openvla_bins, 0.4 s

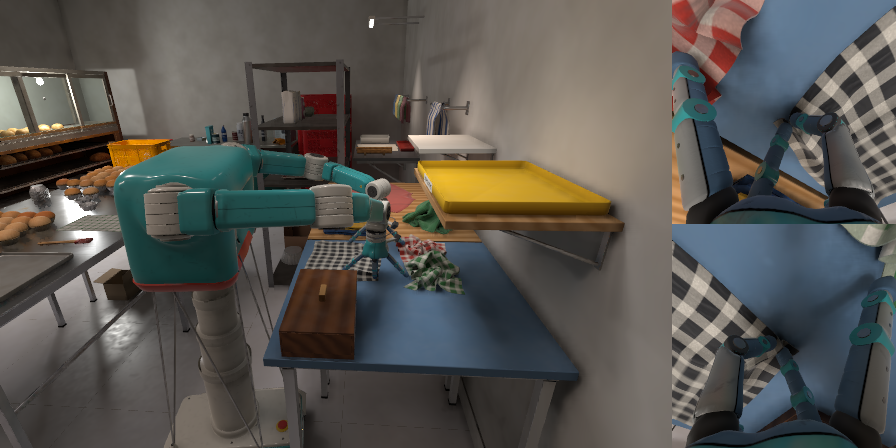R 122 161 1071, 2 93 38, -19 37 -91, 4, tips 0 -20 123, 96 0 109, 0 -3 123, -96 0 108. L 152 77 1276, 2 93 38, -14 38 -92, 1, tips 0 18 123, 96 0 109, 0 3 124, -96 0 109. Base. Camera 567, -2 -93 -38

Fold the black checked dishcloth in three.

128 128 128 128 128 128 0 128 149 113 122 128 132 128 104 99 134 128 133 129 128 128 128 128 128 0 128 107 113 123 128 132 128 152 98 134 128 133 128 128 128
